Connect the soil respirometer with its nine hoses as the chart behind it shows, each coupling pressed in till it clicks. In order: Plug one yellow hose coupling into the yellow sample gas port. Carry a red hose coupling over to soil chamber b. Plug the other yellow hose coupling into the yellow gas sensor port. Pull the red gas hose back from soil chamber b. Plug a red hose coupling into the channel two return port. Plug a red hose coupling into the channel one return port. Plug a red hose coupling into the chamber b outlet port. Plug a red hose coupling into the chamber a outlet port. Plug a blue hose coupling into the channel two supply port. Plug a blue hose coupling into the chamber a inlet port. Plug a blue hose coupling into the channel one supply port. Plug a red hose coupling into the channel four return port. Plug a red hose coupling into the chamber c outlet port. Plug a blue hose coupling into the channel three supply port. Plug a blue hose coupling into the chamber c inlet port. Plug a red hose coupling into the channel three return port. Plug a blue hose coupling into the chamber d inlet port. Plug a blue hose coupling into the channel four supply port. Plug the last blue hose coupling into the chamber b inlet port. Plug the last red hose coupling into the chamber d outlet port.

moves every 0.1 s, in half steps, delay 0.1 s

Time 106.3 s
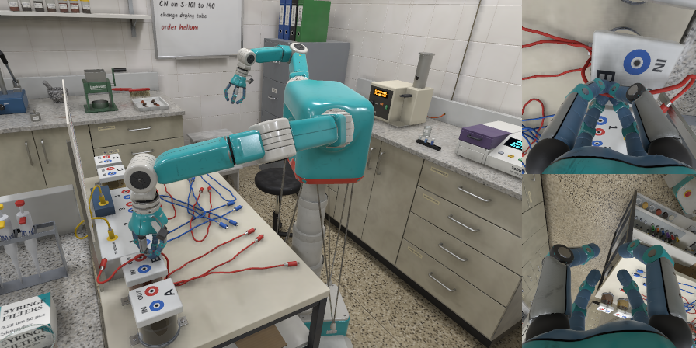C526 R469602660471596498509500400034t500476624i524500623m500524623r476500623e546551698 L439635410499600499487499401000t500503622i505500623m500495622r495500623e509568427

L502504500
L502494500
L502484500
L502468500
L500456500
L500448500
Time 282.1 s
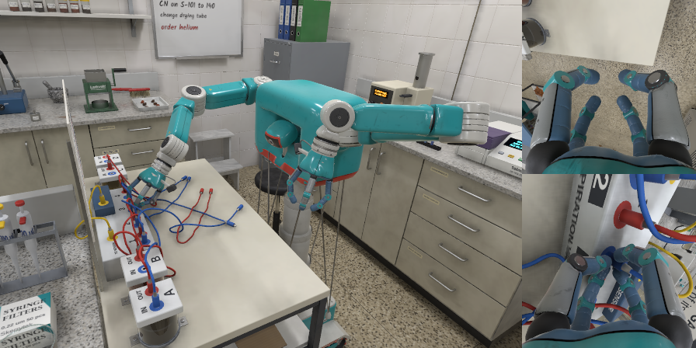C526 R406642475448572454418443503009t500494621i518500622m500516621r492500623e438582568 L529603420474595485524521595034t500524623i523500623m500476623r477500623e616554431

Rt500487501i511500500m500512501r486500499
Rt500486502i512500501m500515501r486500500
Rt500488502i508500501m500513501
Rt500491502i501500501m500503501r493500501
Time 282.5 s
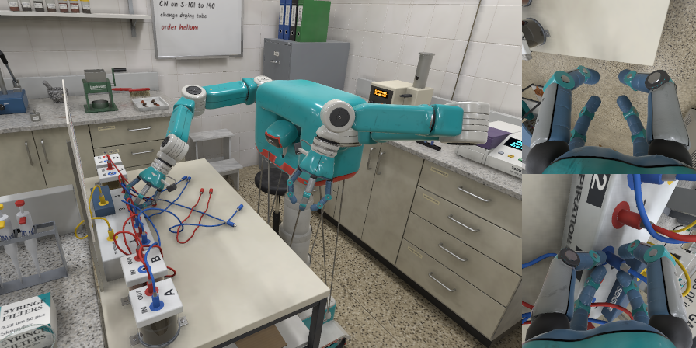C526 R406642475448572454418443503031t500484621i527500622m500527622r481500623e438581568 L529603420474595485524521595034t500524623i523500623m500476623r477500623e616554431

R502500502t500491502i496500500m500497500
R502500502t500491503m500493501
R502498502t500497501i496500498m500497499r504500498
R509490507t500503499i491500496m500493497r511500495
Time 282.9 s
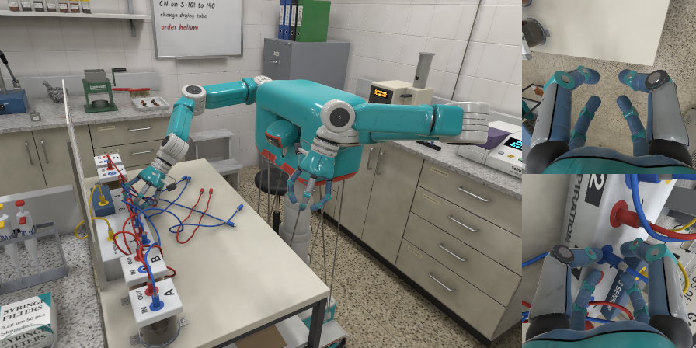C526 R406641475448572454418443503033t500480621i525500623m500526623r477500623e438581568 L529603420474595485524521595034t500524623i523500623m500476623r477500623e616554431

R516480512t500495502i499500501m500498500r499500500
R525458525t500496502i501500502
R537442536e482452532 Le500498500
R544430543e482442536
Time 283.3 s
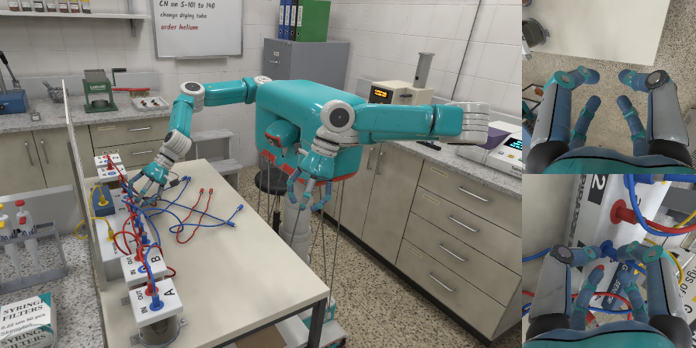C526 R410635479448572454418443503034t500477623i523500623m500524623r479500622e435575573 L529603420474595485524521595034t500524623i523500623m500476623r477500623e616554431

R546430547502500500500
R540442545506500497500
R530456545513500492500
R522468548525498487500
